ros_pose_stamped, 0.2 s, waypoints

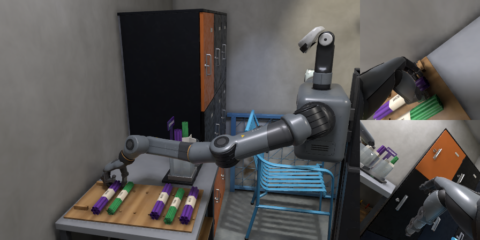R 292 -271 62, 78 1 -62, 62 0 78, 96, tips 17 -13 122, 29 106 123, 6 107 125, -18 107 121. L 811 293 33, 4 0 -100, -99 -14 -4, 40, tips 16 -19 123, 26 -75 125, 6 -75 124, -13 -40 66. Base. Camera 136 1256 663, 35 -89 -30, -93 -36 -4
right_pose: {position: {x: 0.2921, y: -0.2713, z: 0.0618}, orientation: {x: 0.634, y: 0.639, z: 0.312, w: 0.304}}
right_gripper: {position: 0.0960}
right_thumb: {thumb_x: 0.0169, thumb_y: -0.0127, thumb_z: 0.1219}
right_index: {index_x: 0.0291, index_y: 0.1060, index_z: 0.1235}
right_middle: {middle_x: 0.0056, middle_y: 0.1070, middle_z: 0.1246}
right_ring: {ring_x: -0.0180, ring_y: 0.1068, ring_z: 0.1211}
left_pose: {position: {x: 0.8111, y: 0.2929, z: 0.0333}, orientation: {x: -0.755, y: 0.655, z: -0.013, w: 0.013}}
left_gripper: {position: 0.0403}
left_thumb: {thumb_x: 0.0163, thumb_y: -0.0186, thumb_z: 0.1233}
left_index: {index_x: 0.0261, index_y: -0.0755, index_z: 0.1246}
left_middle: {middle_x: 0.0056, middle_y: -0.0752, middle_z: 0.1244}
left_ring: {ring_x: -0.0131, ring_y: -0.0404, ring_z: 0.0662}
base: {forward: 0.0000, left: 0.0000, turn_left: 0.000}

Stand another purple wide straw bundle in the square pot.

right_pose: {position: {x: 0.2918, y: -0.2714, z: 0.0618}, orientation: {x: 0.634, y: 0.639, z: 0.312, w: 0.304}}
right_thumb: {thumb_x: 0.0168, thumb_y: -0.0127, thumb_z: 0.1219}
left_pose: {position: {x: 0.8114, y: 0.2931, z: 0.0332}, orientation: {x: -0.755, y: 0.655, z: -0.014, w: 0.013}}
left_gripper: {position: 0.0396}
left_thumb: {thumb_x: 0.0164, thumb_y: -0.0199, thumb_z: 0.1233}
left_index: {index_x: 0.0260, index_y: -0.0740, index_z: 0.1245}
left_middle: {middle_x: 0.0056, middle_y: -0.0738, middle_z: 0.1244}
left_ring: {ring_x: -0.0133, ring_y: -0.0403, ring_z: 0.0656}
